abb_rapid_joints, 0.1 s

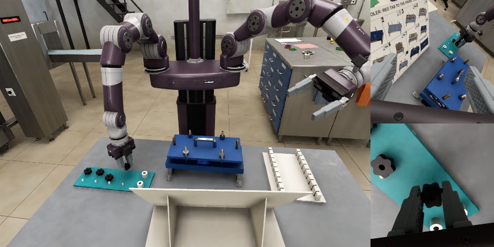R joints 13 49 37 78 0 16 -68, 446 -278 60, 1 0 -100, -82 58 -1, 28. L joints 41 51 8 68 -123 -93 -115, 512 329 373, 27 -88 -40, -87 -40 29, 94. Torso joints 849. Base. Camera 1075 39 651, -85 -8 -52, -7 100 -4
T_ROB_R: MoveAbsJ [13.1,48.9,36.7,77.7,0.5,16.0,-68.2], vmax, fine, tool0;
T_ROB_R: g_MoveTo 28.2;
T_ROB_L: MoveAbsJ [40.6,51.5,8.0,68.1,-122.9,-92.6,-115.1], vmax, fine, tool0;
T_ROB_L: g_MoveTo 93.5;
Set_torso [848.7];
Set_base [0.0,0.0,0.0];

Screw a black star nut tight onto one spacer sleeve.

T_ROB_R: MoveAbsJ [12.7,46.1,36.8,79.7,0.4,16.6,-67.7], vmax, fine, tool0;
T_ROB_R: g_MoveTo 0.0;
T_ROB_L: MoveAbsJ [40.6,51.4,8.0,68.1,-122.9,-92.6,-115.2], vmax, fine, tool0;
